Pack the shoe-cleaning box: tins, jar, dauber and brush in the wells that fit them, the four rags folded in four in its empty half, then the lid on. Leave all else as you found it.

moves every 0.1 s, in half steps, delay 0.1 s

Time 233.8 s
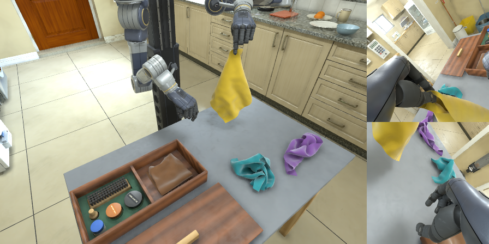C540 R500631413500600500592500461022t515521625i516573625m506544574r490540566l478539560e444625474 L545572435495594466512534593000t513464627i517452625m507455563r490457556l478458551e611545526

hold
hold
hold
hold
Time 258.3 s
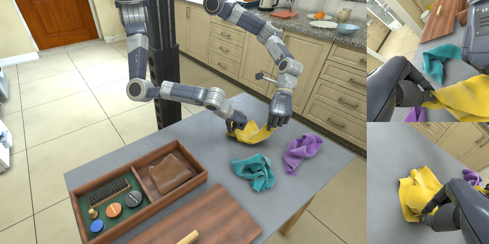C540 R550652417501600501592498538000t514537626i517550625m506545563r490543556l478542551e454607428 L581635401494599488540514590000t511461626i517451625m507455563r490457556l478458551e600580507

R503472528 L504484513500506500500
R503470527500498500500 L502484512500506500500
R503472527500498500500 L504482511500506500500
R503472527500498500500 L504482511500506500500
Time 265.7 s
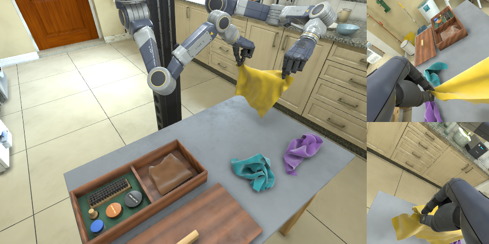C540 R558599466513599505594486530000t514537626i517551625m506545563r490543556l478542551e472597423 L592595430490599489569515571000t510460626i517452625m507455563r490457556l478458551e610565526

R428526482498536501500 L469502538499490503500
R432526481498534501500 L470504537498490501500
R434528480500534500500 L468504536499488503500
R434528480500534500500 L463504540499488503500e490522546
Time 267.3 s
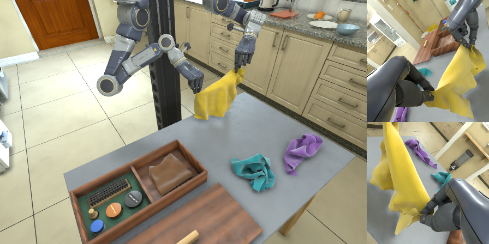C540 R510623446512599492577486438000t514538626i517551625m506545563r490543556l478542551e415610445 L555606464488596476542527587000t510459625i517451625m507455563r490457556l478458551e592584570

R495532472499512503500 L502528489
R501532472501512502500 L510528480502500499500t507478492
R505532471499514503500 L513530477
R507532470499512503500 L516534473
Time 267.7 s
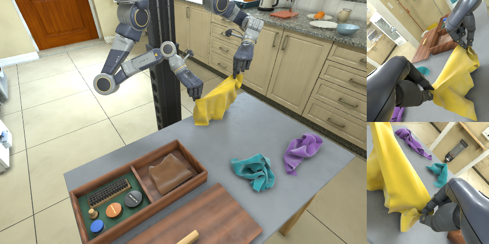C540 R511629440511599491572486432000t514538626i517551625m506545563r490543556l478542551e414609445 L556612460488596477541526587000t509458625i517449625m507455563r490457556l478458551e592586568

R509530470501508502500 L523536467501500497500
R511530465 L527540461
R515530463501502502500 L531544456503500497500
R515530463501502504500 L535546452
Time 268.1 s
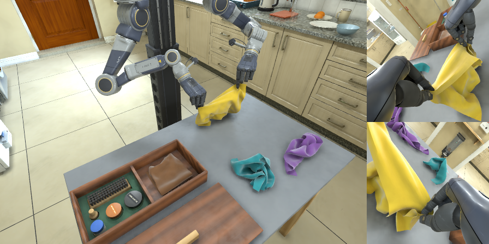C540 R514635434509599491569487429000t514538626i517551625m506545563r490543556l478542551e415610447 L559621452488597478542525587000t509457625i517449625m507455563r490457556l478458551e593589561

R517530463501504504500e518514511 L535546452
R517528463e519514513 L535546452503498495500
R515528463501502502500 L535546452
R517528463503502503500 L535544452
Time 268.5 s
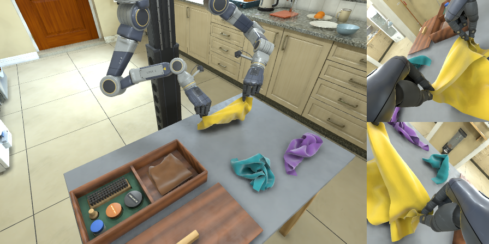C540 R519643425507599492568489427000t514538626i517551625m506545563r490543556l478542551e420614449 L567633440489597480542523588000t509457625i517449625m507455563r490457556l478458551e596592549

R517528463e529518516 L533542453501500497500
R515526463501502502500e527518518 L533542455503500497500
R516522465501502502500 L534538457503500495500
R516520467501502502500 L531532460503500495500
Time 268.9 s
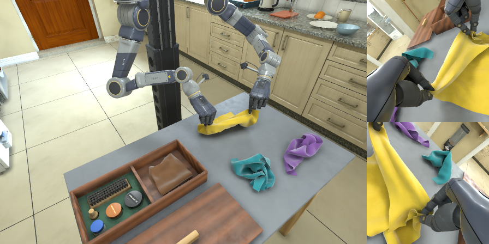C540 R523648417506600494567492427000t514538626i517551625m506545563r490543556l478542551e426617451 L572642430490598482543521588000t508457624i517449625m507455563r490457556l478458551e597594538

R516518467501502502500 L531528462503498495500
R516516465501500502500 L531528462505498496500
R516516465501500502500 L530526463505500496500
R516516465 L530526464503500495500
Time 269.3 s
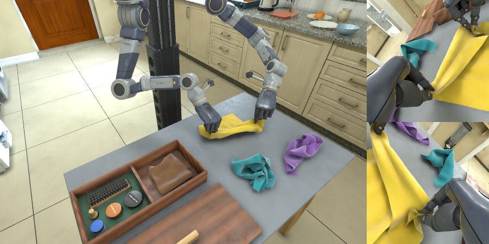C540 R528652410504600495567493426000t514538626i517551625m506545563r490543556l478542551e432617447 L578649422491599486543517589000t508457624i517450625m507455563r490457556l478458551e597594528

R514516468503500501500 L532526464503498495500
R513514470 L529524467503498495500
R506508481501502502500 L521514480
L513502494
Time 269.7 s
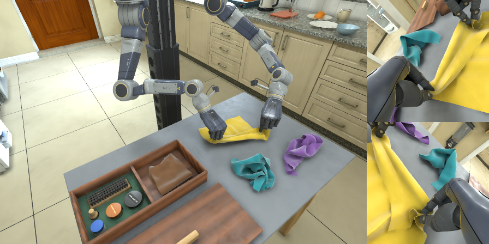C540 R532655404504600496568495426000t514538626i517551626m506545563r490543556l478542551e435615442 L582654415493599487543515589000t508457624i517450625m507455563r490457556l478458551e596594520

R496500499
hold
hold
hold
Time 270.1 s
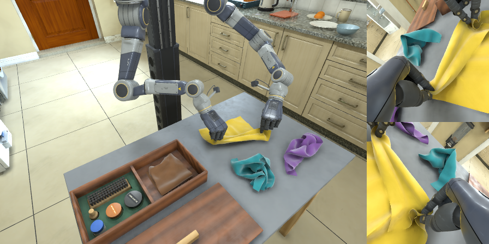C540 R532655404504600496567495426000t514538625i517551626m506545563r490543556l478542551e435615442 L582654415493599487543515589000t508457624i517450625m507455563r490457556l478458551e596594520

hold
hold
hold
hold
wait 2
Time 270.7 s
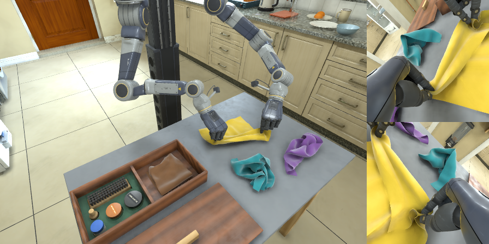C540 R532655404504600496567495426000t514538625i517551626m506545563r490543556l478542551e435615442 L582654415493599487543515589000t508457624i517450625m507455563r490457556l478458551e596594520

hold
hold
hold
hold
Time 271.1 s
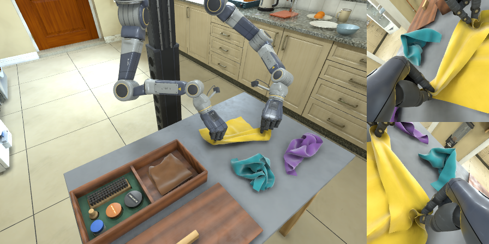C540 R532655404504600496567495426000t514538625i517551626m506545563r490543556l478542551e435615442 L582654415493599487543515589000t507457624i517450625m507455563r490457556l478458551e596594520

hold
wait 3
R496500499500500500500
Rt503515495i502489496m500500502r500499502l501499501 Lt508489497i502512495m500500502r500501501l501501501
Rt501499498i499505499m500499507r500497503l501499503 Lt508506500i500495500m500499504r500502505l501501503
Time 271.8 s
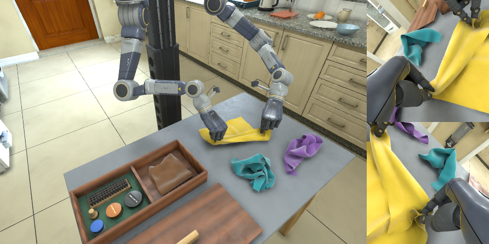C540 R532655404504600496567494426000t514538625i517551626m506545563r490543556l478542551e435615442 L582654415493599487543515589000t507457624i517450625m507455563r490457556l478458551e596594520

Rt501486499i498519500m500499507r500498508l501497506 Lt507518500i498481500m500503508r500501506l501503506
Rt501483499i497519499m500500506r500499505l501498506 Lt508521500i498479500m500502508r500501504l501502506
Rt501485500i499515500m500500505r500500503l500499504 Lt502516499i498484499m500502505r500500502l500501504
Rt500494500i499505500m500499503r500500502 Lt500507500i499494500m500500502r500500502
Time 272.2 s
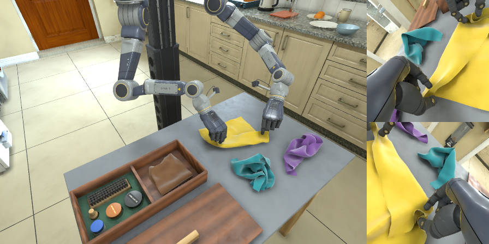C540 R531655404503600496567495426017t515525624i515570625m507544571r490540563l479539558e435615443 L583654415494599487542514589015t515474624i515431625m507457572r490459562l479461557e596593520

Rt500499500m500500502l500500502 Li500499500m500499502r500500502l500500502
Ri500499500r500500502 Lr500500502
Rr500500502 Lt500499500i500501500
Lr500501501
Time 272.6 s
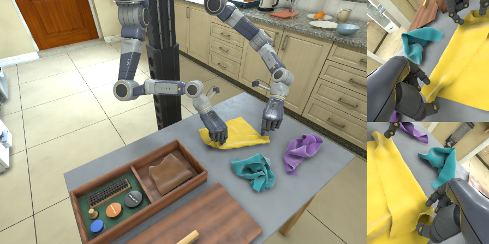C540 R531655404504600496567495426021t515522624i515572625m507544574r490540565l479539560e435615443 L583654415494599487543514589022t515479624i515428625m507457574r490459564l479461559e596593520

Lr500501501
Lr500501501
hold
R499488503 L498490501
R499468503 L499472503
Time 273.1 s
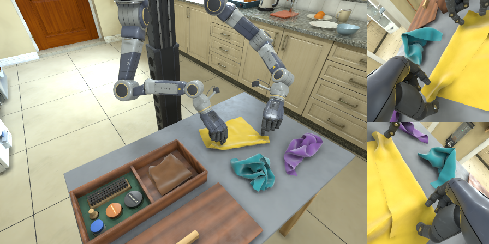C540 R531655404503600496567495426021t515522624i515572625m507544574r490540566l479539560e435615442 L583653415494599487542514589021t515478624i515428625m507456574r490460566l479461560e597593520

R497456505e501488478 L497458505
R493456511 L497454503
R484462520500504500500 L497454505
R474472534500510500500 L497454509
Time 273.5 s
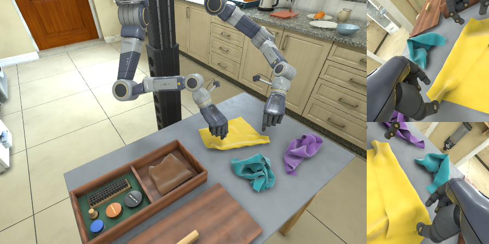C540 R531647405504600496567495426021t515522624i515572625m507544574r490540566l479539560e435614440 L583646415494599487543514589021t515478624i515428625m507456574r490460566l479461560e599590521

R467482547503512501500 L493454511
R460488556503514501500e486518547 L493454511
R457492559501516502500e481516551 L495464510
R455492560501516502500e479510543 L497482505
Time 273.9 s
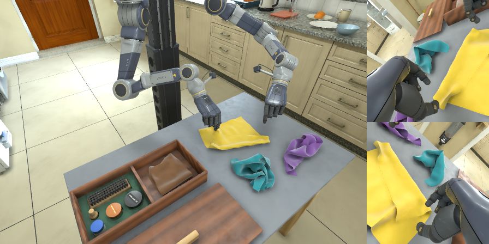C540 R523642416503600497559495419021t515522624i515572625m507544574r490540566l479539560e431618452 L582635417494599487542514589021t515478624i515428625m507456574r490460566l479461560e602585524

R464494548501512502500e481502525 L499494503
R480498523
hold
hold
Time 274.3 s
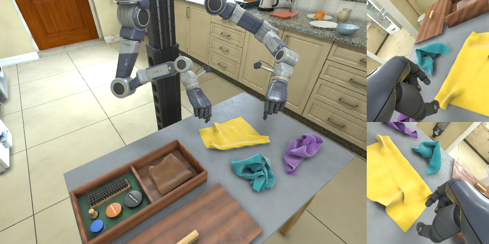C540 R517641424502600496553496416021t515522624i515572625m507544574r490540566l479539560e428618455 L582634418494599487543514589021t515478624i515428625m507456574r490460566l479461560e602585524

R499500503
hold
hold
L496498501
R499500503
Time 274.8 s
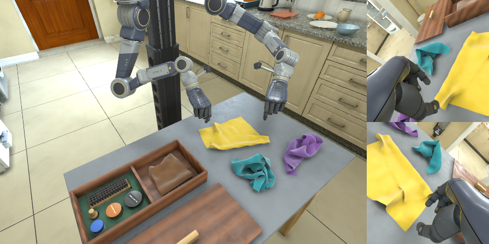C540 R517641424502600497553496416021t515522624i515572625m507544574r490540566l479539560e428618455 L582634418494599487543514589021t515478624i515428625m507456574r490460566l479461560e602585524

L498498501
hold
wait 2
L493496498496502501500
L485490492491502503500
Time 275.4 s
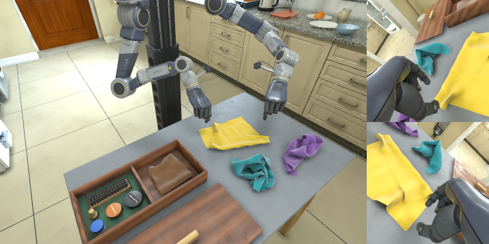C540 R517641424502600497553496416021t515522624i515572625m507544574r490540566l479539560e428618455 L582633418494599487543515589021t515478624i515428625m507456574r490460566l479461560e602585524

L477484487483502506500e497506505
L468478481475504508500e496510508
L464468474468502511500e491518511
L463460470462498513500e486524515
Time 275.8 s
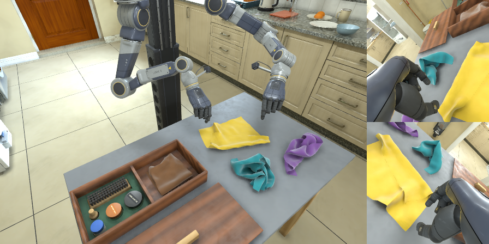C540 R517641424502600497553496416021t515522624i515572625m507544574r490540566l479539560e428619455 L577630414489596475544527586021t515478624i515428625m507456574r490460566l479461560e602586525

L467450471458494512500e483528518
L477442470454486513500e481530519
L489438472454478513500e477534520
L504440480456470513500e474536522
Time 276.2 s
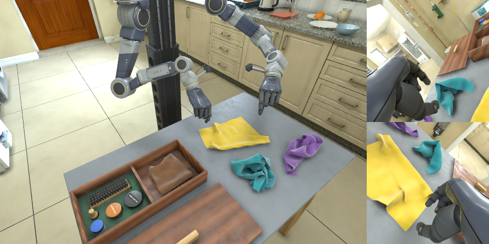C540 R517641424502600497553496416021t515522624i515572625m507544574r490540566l479539560e428618455 L570617405483579442533560573021t515478624i515428625m507456574r490460566l479461560e597593530

L521444487460462513500e470538523
L537454496470454512500
L549472509480448511500e465540520
L556494521493446511500e458542520
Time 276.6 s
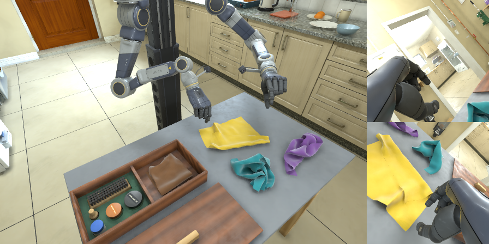C540 R517641424502600497553496416021t515522624i515572625m507544574r490540566l479539560e428618455 L575606402495562421509579561021t515478624i515428625m507456574r490460566l479461560e593599534

L553520533506446513500e458538519
L544542542520450514500e459534516
L529558554530456515500e462530513
L510570560539466516500e464526512
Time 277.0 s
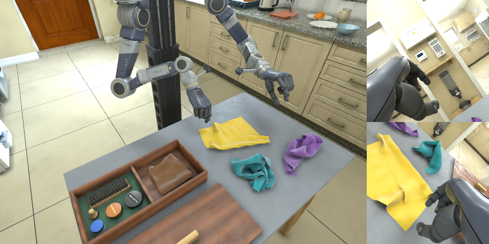C540 R517641424502600497553496416021t515522624i515572625m507544574r490540566l479539560e428619455 L589612410522568430473573562021t515478624i515428625m507456574r490460566l479461560e582609540

L490576565546476518500e465524510
L470576567549486519500e467522507
L455570568548494518500e470518506
L448560564546502518500e473514503
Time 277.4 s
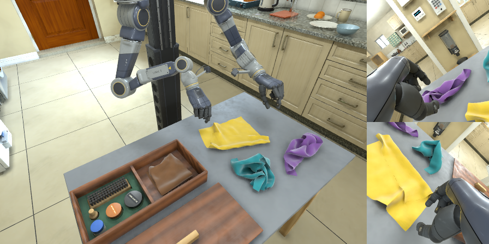C540 R517641424502600497553496416021t515522624i515572625m507544574r490540566l479539560e428619455 L585630426520590461453544577021t515478624i515428625m507456574r490460566l479461560e574614542

L444548559540508518500e475512500
L446536552535510516500e479510501
L451524544529512511500e484508497
L461516534522512509500e489506498
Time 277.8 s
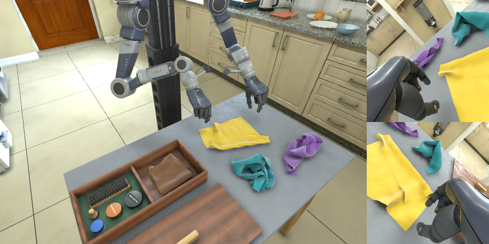C540 R517641424502600497553496416021t515522624i515572625m507544574r490540566l479539560e428618455 L574639438508599485454517587021t515478624i515428625m507456574r490460566l479461560e569616543

L472510524515508508500e493504498
L486506513508504504500e497502499
L494502506
hold
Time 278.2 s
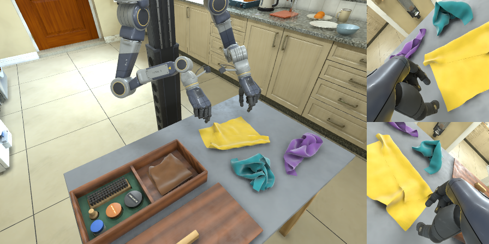C540 R517641424502600497553496416021t515522624i515572625m507544574r490540566l479539560e428618455 L568642443502600497459504591021t515478624i515428625m507456574r490460566l479461560e567617543

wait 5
L501500502
hold
hold
R498502501500502500500 L498502501
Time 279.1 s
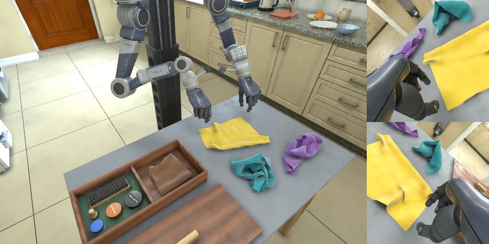C540 R517641424502600497553496416021t515522624i515572625m507544574r490540566l479539560e428618455 L568642444502600497459504591021t515478624i515428625m507456574r490460566l479461560e567617543

R498518501500510500500 L498516501
R499534498502518499500 L498532501501500502500
R499542496502520499500 L499538503
R499544496500520500500 L499538503
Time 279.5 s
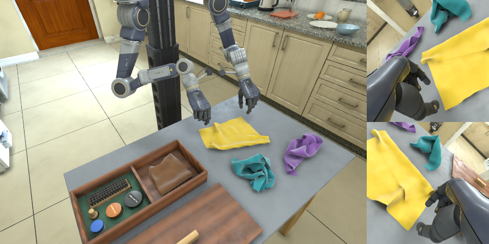C540 R517646423502600498545497411021t515522624i515572625m507544574r490540566l479539560e429619457 L568647443501600497459503591021t515478624i515428625m507456574r490460566l479461560e566617545

R499544498500520500500 L500538500
R499540498501520502500 L500536500
R500522500501512502500 L498522501
R499506503 L497506503500500500500
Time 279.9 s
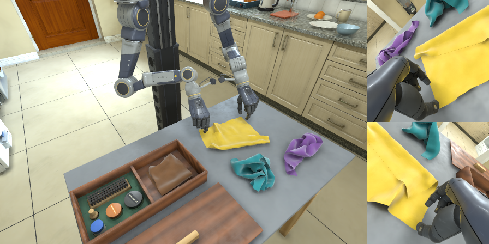C540 R517656423501600498532498405021t515522624i515572625m507544574r490540566l479539560e431621461 L568656443501600497459503591021t515478624i515428625m507456574r490460566l479461560e565617546

hold
L498498501
hold
hold
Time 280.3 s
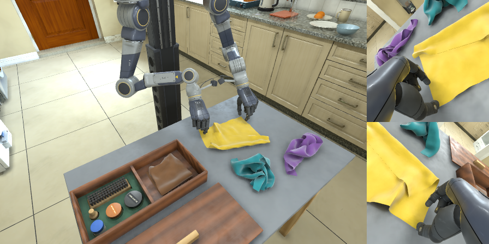C540 R517656423501600498531498405021t515522624i515572625m507544574r490540566l479539560e431621460 L567656443501600497459503591021t515478624i515428625m507456574r490460566l479461560e565617546

hold
R500498500
hold
hold
hold
